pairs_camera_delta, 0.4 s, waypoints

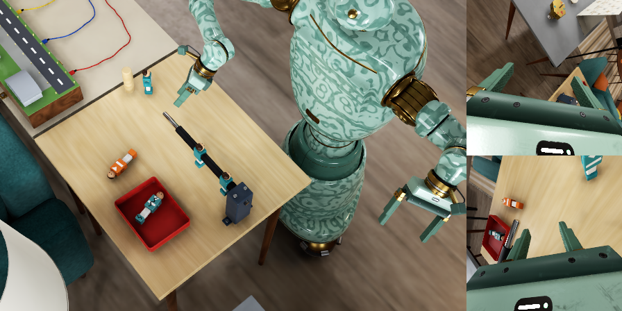R -165 -181 1872, -59 60 54, 10 -61 79, 55. L 401 169 1409, -46 78 43, -89 -38 -27, 110. Base. Camera 1688, 5 -49 -87

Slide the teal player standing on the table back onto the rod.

R: position x=-49 y=-63 z=+81 rotation rx=+21.3 ry=-16.2 rz=+9.6 | L: position x=+0 y=+0 z=+0 | base forward=+0 left=+0 turn_left=+0.0
